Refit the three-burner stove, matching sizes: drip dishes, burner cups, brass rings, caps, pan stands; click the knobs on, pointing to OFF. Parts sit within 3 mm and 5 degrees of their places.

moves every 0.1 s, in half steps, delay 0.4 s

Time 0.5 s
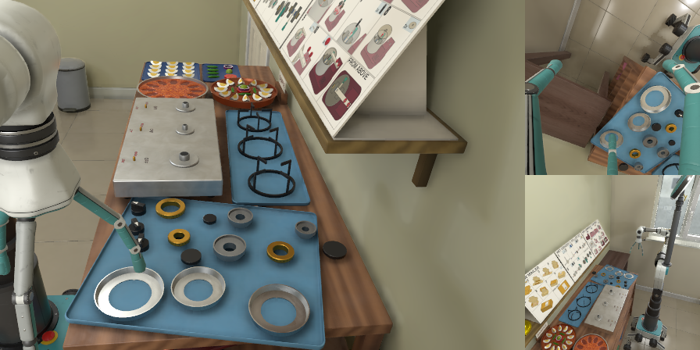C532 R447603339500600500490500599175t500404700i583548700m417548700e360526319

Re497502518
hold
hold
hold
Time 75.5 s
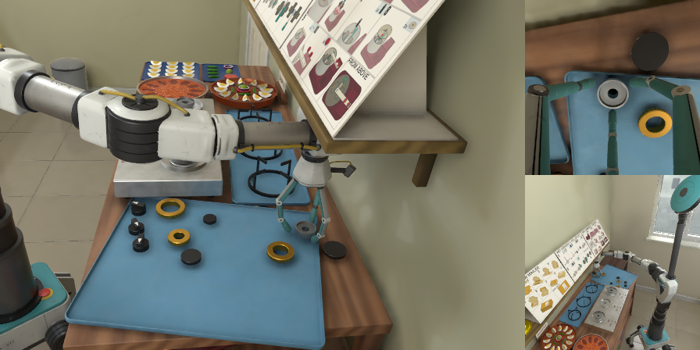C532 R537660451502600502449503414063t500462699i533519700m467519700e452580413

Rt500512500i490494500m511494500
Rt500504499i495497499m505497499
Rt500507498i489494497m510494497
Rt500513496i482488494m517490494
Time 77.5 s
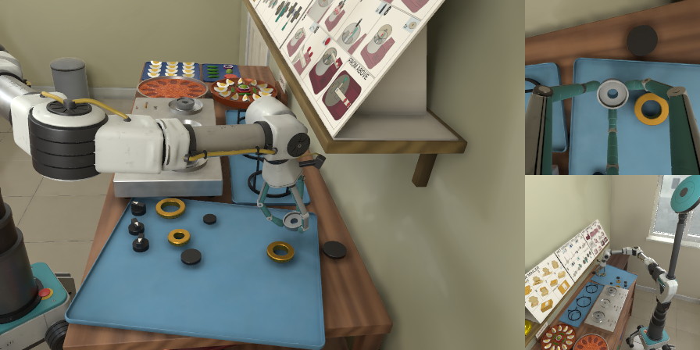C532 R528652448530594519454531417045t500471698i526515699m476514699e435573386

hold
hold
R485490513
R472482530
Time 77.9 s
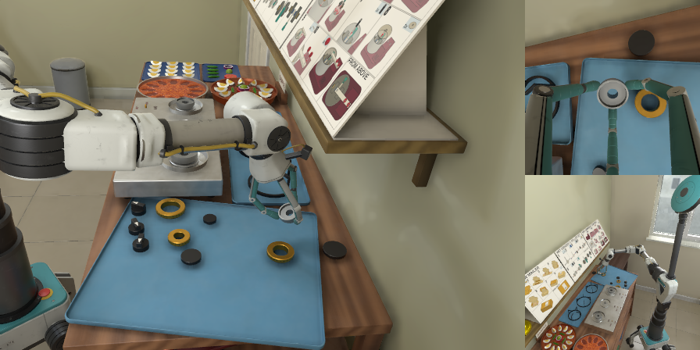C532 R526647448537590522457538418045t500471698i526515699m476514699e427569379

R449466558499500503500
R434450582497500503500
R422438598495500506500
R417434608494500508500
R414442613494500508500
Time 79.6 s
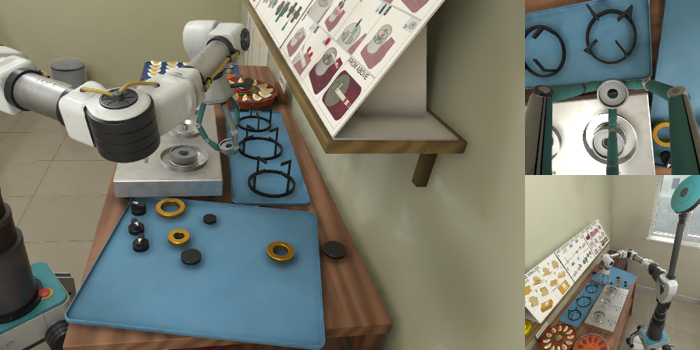C532 R485633502520597512452520415045t500471698i526515699m476514699e448575405

R413498622490500520500
R424496604490500516500
R440496580492500513500
R461496548
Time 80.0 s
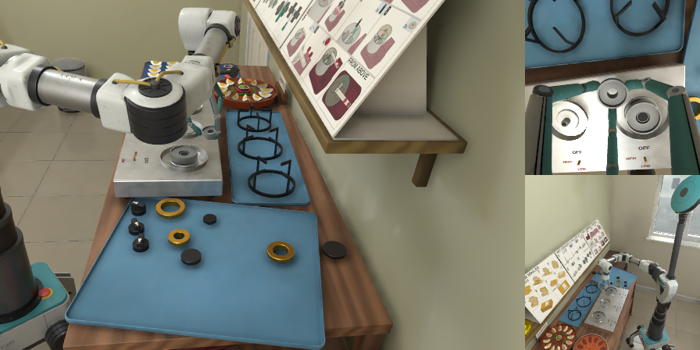C532 R471633520510599506450510414045t500470698i526514699m476514699e457578426

hold
hold
hold
hold
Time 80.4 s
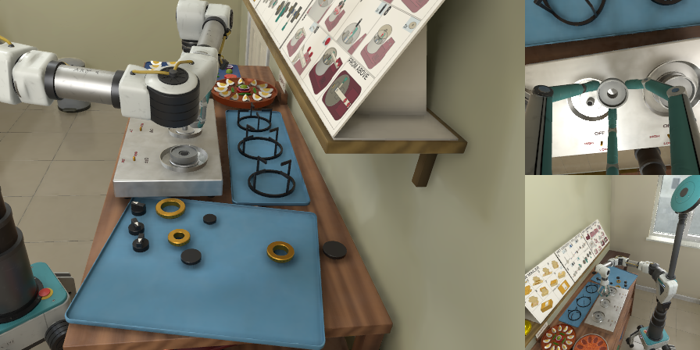C532 R460633536501600501449501414045t500470698i526514699m476514699e460580447

R490498509
R481500521
R468502538e500496538
R459506551
R458514551
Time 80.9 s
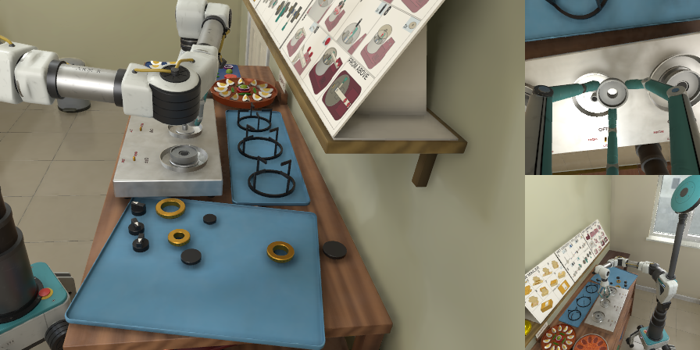C532 R458633537500600500449500414045t500470698i526514699m476514699e460580451

R463524543500500500500
R475530527
R485534513
R491530505
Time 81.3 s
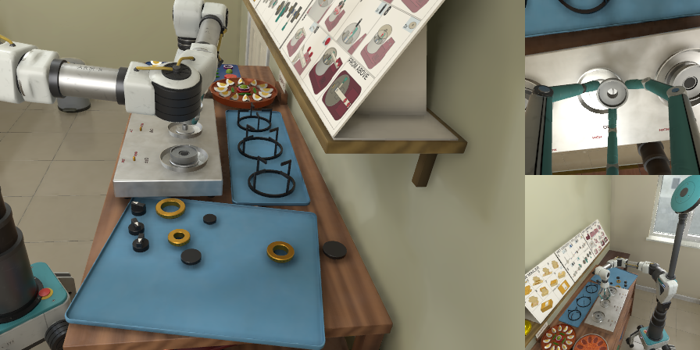C532 R455634542500600500449500414045t500470698i526514699m476514699e460580455

R494528502
R496520501
R498516501i480486493m515489495
hold
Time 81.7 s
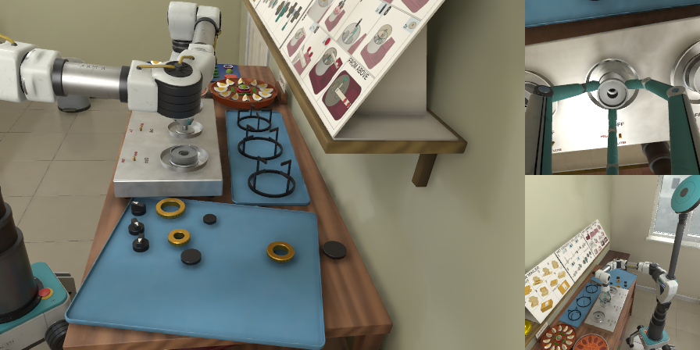C532 R450638547500600500449500414045t500470698i526514699m476514699e460581460

hold
hold
hold
R496498501t500511497i485489495m512492496
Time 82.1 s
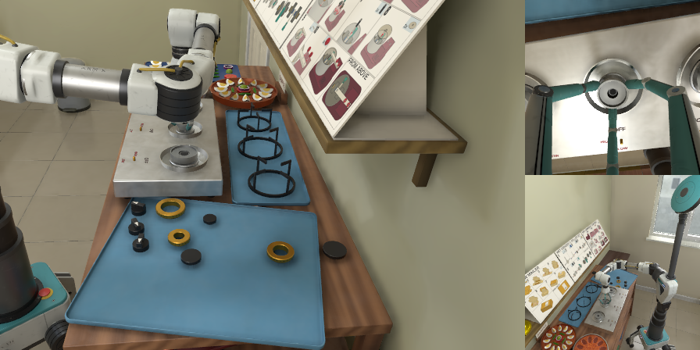C532 R450642547500600500449500414045t500470698i527514699m476514699e459583460

Rt500504499i495496499m504497499
Rt500499500i501500500m499500500
Rt500499500i501501500m499501500
Rt500498500i501501500m498501500
Rt500498500i501501500m498501500
Rt500495500i504502500m494503500
Ri504503500m494503500
Rt500497501m495503500
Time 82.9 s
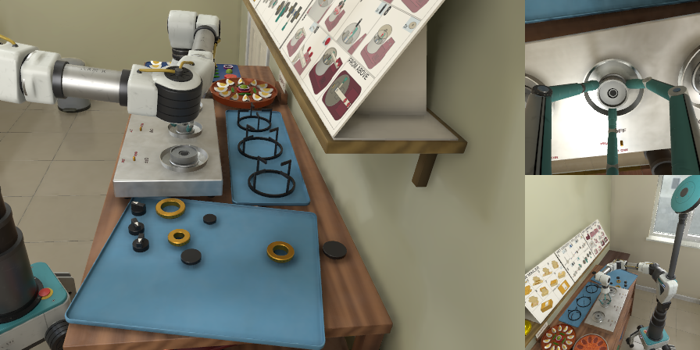C532 R450643547500600500449500414049t500469699i528515699m475515699e459584460

Rt500498501
R497496499
R497488499t500499500m499501500
R497476497
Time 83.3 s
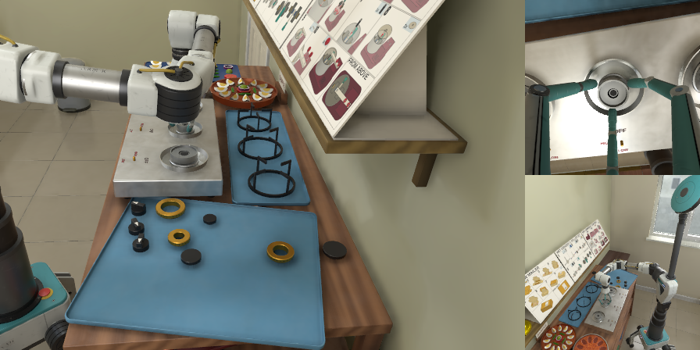C532 R450643548500600500449500414058t500464699i531518699m470517699e459584460

R499458484500498500500
R503448463500494500500
R509450428500490500500
R515462395500486500500
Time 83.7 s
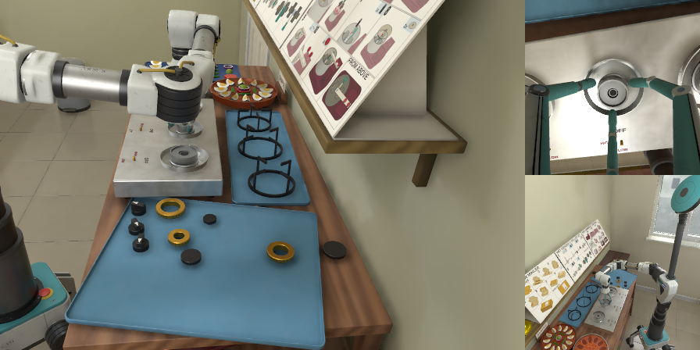C532 R450642547500600500449500414063t500462699i533519699m467519699e459583460

R518474366500482500500
R520484353498480501500
R518488347498478501500
R518494347498478501500
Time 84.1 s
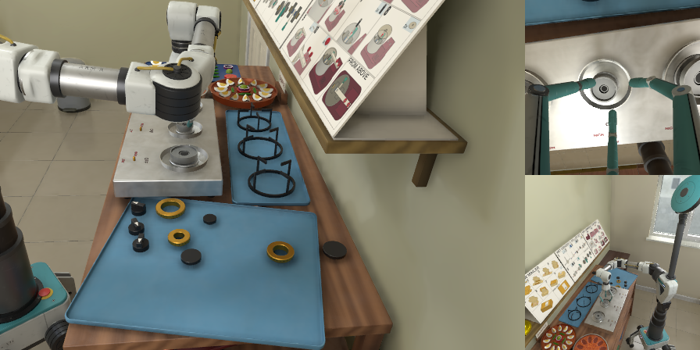C532 R451636541500600500452500412063t500462699i533519699m467519699e460581456

R516496346498478501500
R516496346498480501500
R516496346498480501500
R516496346500480500500
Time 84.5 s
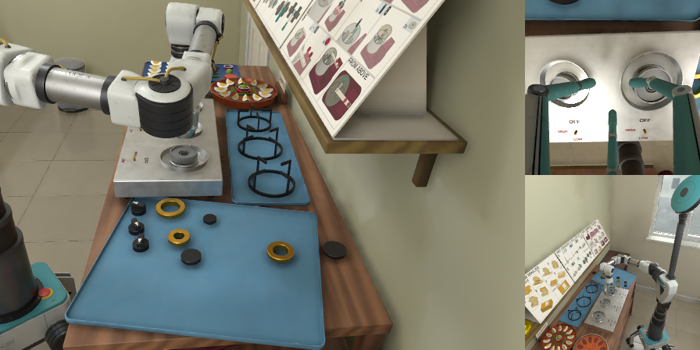C532 R455633519500600500462500408063t500462699i533519699m467519699e459579435

R514496346500478500500
R513500345499478498500
R511504345498478501500
R512510347498480501500
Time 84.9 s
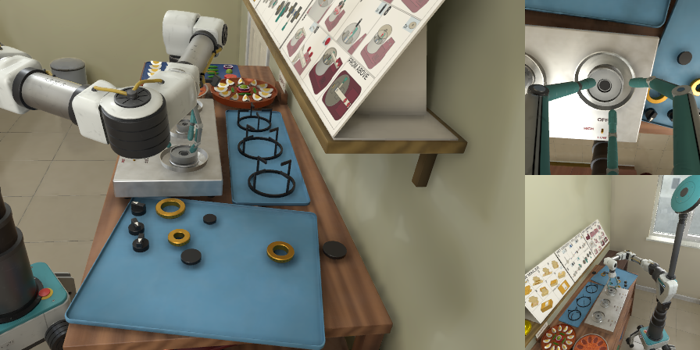C532 R458633496500600500472500404063t500462699i533519699m467519699e452577412

R512518347498480501500e386462392
R511530352500480500500e383464403
R508546359500480500500e387470416
R507562372499482498500
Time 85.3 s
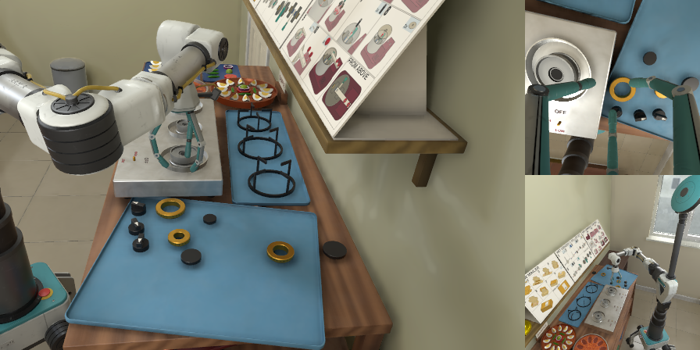C532 R461634472500600500483500401063t500462699i533519699m467519699e438572390

R504566400499486498500
R502560432499490498500
R500540462
hold
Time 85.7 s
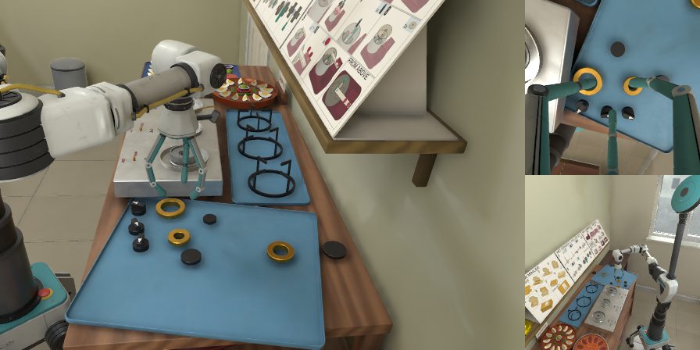C532 R463639450499600500494500400063t500462699i533519699m467519699e421567374

hold
R497500499
hold
hold
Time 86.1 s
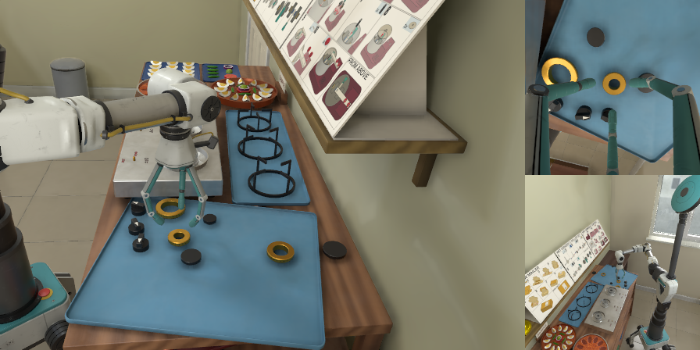C532 R464648439500600500499500400063t500462699i533519699m467519699e411564368

R496508501
R496522501
R496540501
R498552501
R497554499
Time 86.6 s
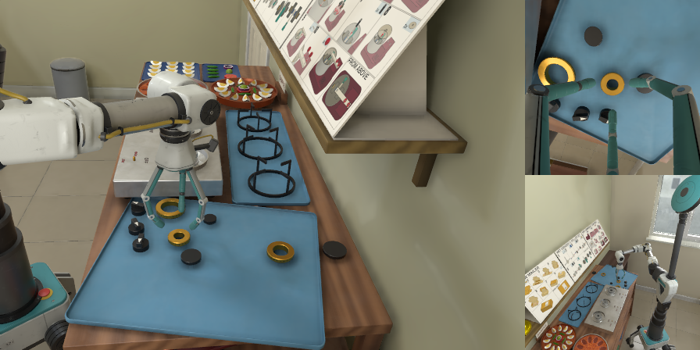C532 R464649438500600500499500400063t500462699i533519699m467519699e410563368

R497548499
R498534501500500500500
R496522501
R496512501
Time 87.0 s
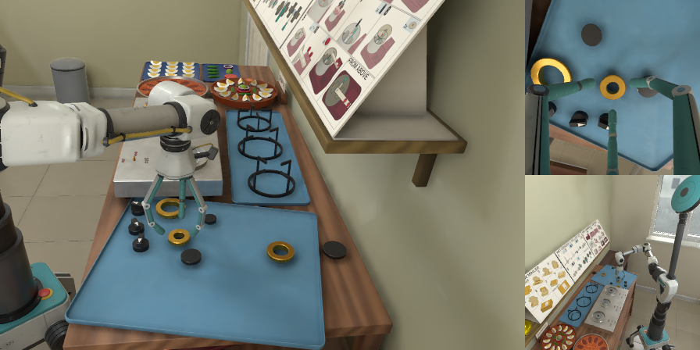C532 R464655438500600500499500400063t500462699i533519699m467519699e411564368

hold
hold
Rt500503500i498499500m502499500
Rt500508500i493496500m507496500
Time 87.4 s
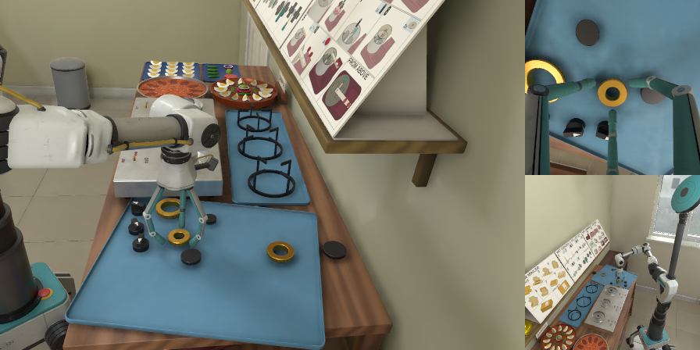C532 R464661438500600500499500400063t500462699i533519699m467519699e413564369

Rt500512500i490494500m510494500
Rt500501500i499499500m500499500
Rt500505499i493496499m506496499
Rt500511497i485491496m514492497
Rt500518495i478487493m522488494
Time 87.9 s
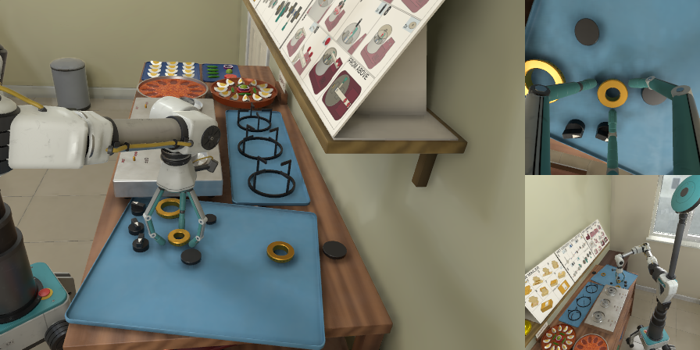C532 R464661438500600500499500400057t500465699i530518699m469518699e413564369

hold
R498496501
R498490501
R498480501
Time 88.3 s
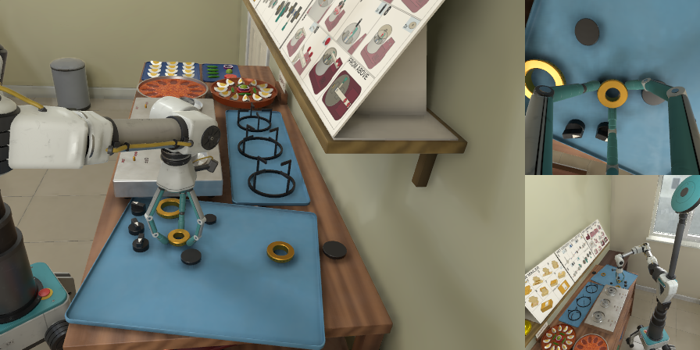C532 R464661438500600500499500400046t500471699i525515699m474514699e413564369

R496460501m520488494e489504493
R496444501
R496440499
R497448499
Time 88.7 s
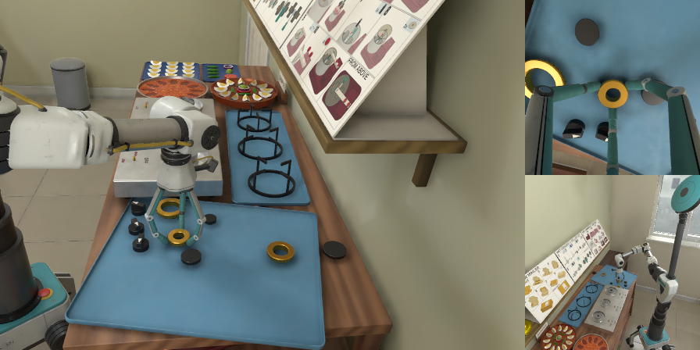C532 R464661438500600500499500400045t500472698i525515699m475515699e413564369

R497464499
hold
hold
hold
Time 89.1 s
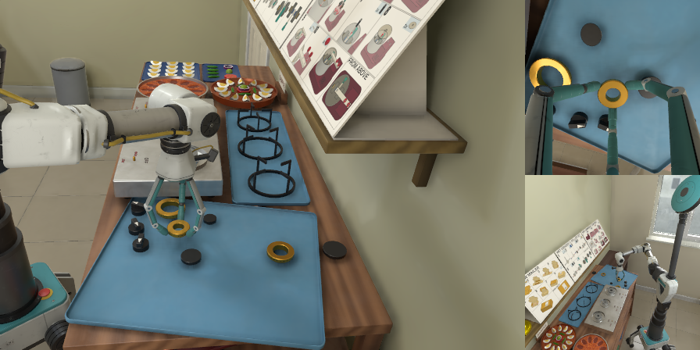C532 R464654438500600500499500400045t500472698i525515699m475515699e411564368

hold
hold
R496480508
R495460518
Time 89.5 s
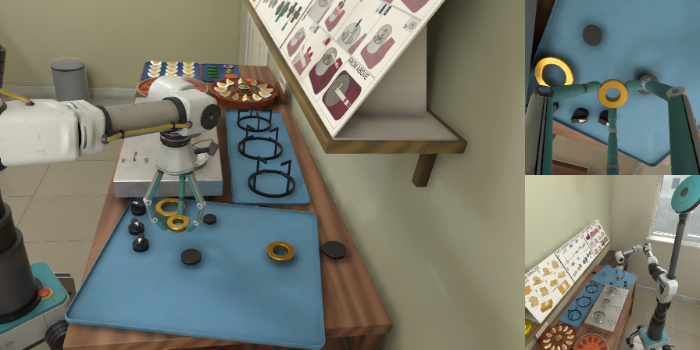C532 R464651438500600500499500400045t500472698i525515699m475515699e411564368

R495434544
R492420568t500514497
R491418595
R488426615
R485442631
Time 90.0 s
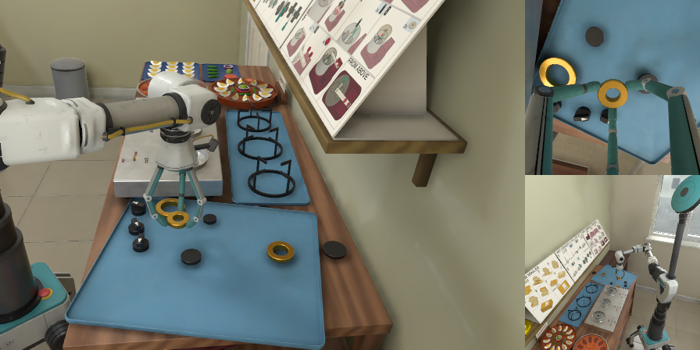C532 R464648439500600500499500400045t500472698i525515699m475515699e411564368

R484458640
R480472643
R479482645
R477490646
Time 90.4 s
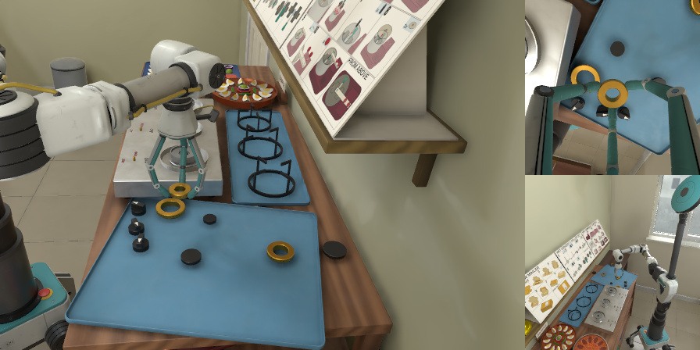C532 R463637451500600500499500400045t500472699i525515699m475515699e420566373

R475494646e588530625
R475496646e581526628
R473496645e571520631
R471496646
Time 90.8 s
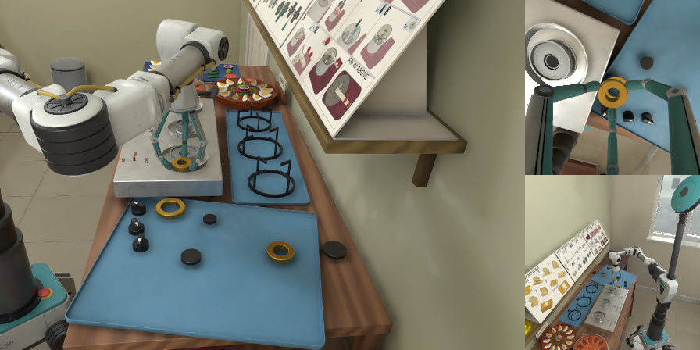C532 R460632475500600500499500400045t500472699i525515699m475515699e436572388

R471496646
R466496645
R466496645
R464496644
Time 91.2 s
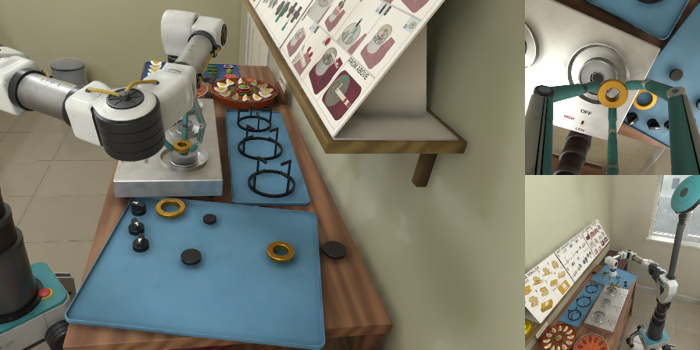C532 R457632497500600500499500400045t500472699i525515699m475515699e450576408

R465498639
R468496617
R474496590
R482496556
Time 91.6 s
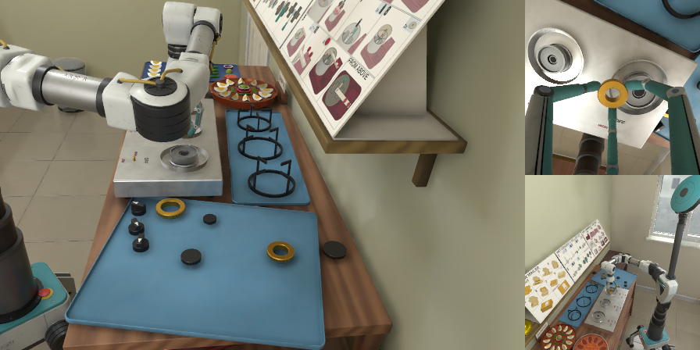C532 R453632519500600499499499400045t500472699i525515699m475515699e458579431

hold
hold
hold
hold
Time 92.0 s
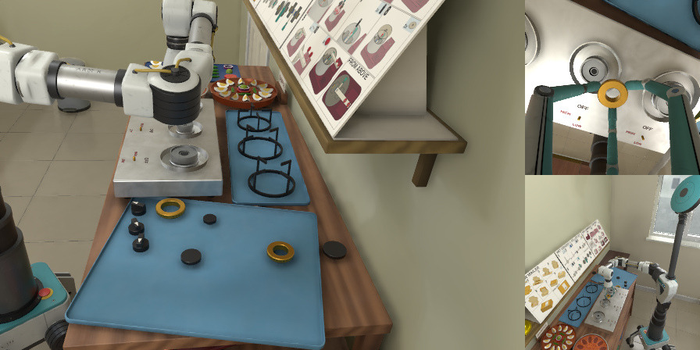C532 R449632537500600499499499400045t500472699i525515699m475515699e460580451

hold
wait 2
R497498499
hold
hold
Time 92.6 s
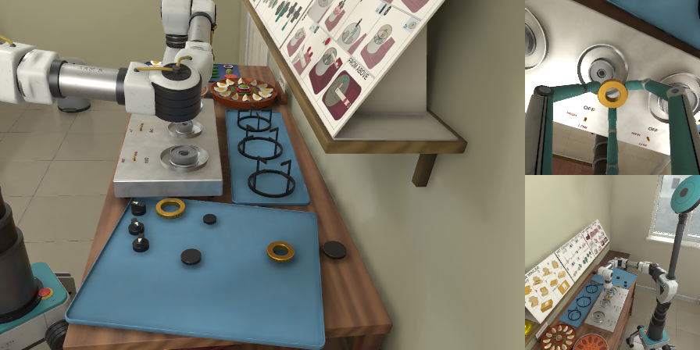C532 R448632539500600500499500400045t500472699i525515699m475515699e460580454

R499498509
R502500518
R508504533
R511510543
R513518540m521488493
R508524531
R504528518
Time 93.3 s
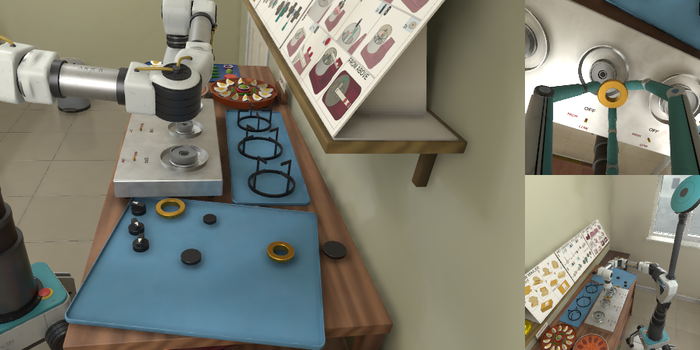C532 R448632541500600500499500400045t500472699i525515699m475515699e460580455

R501526510
R499520504
R498514501
hold
